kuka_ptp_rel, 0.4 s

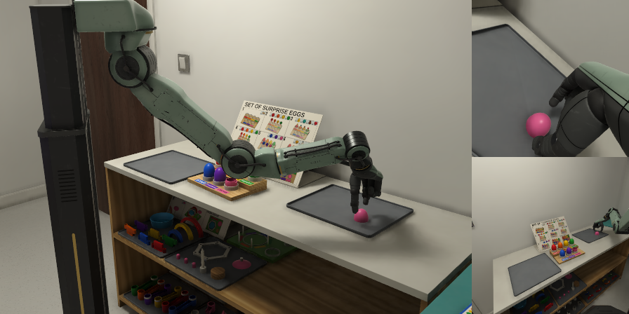R joints 18 42 62 31 -84 -55, 771 -99 821, -1 1 -100, 77 63 0, 38, tips 20 17 148, 19 95 150, 8 53 89, -13 48 80. Torso joints 566. Camera 46 -1455 1468, 21 93 -31, 97 -23 -1

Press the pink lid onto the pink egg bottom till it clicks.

PTP_REL {A1 0.14, A2 0.55, A3 -1.42, A4 0.11, A5 0.66, A6 -0.54}
GRIP(38.0)
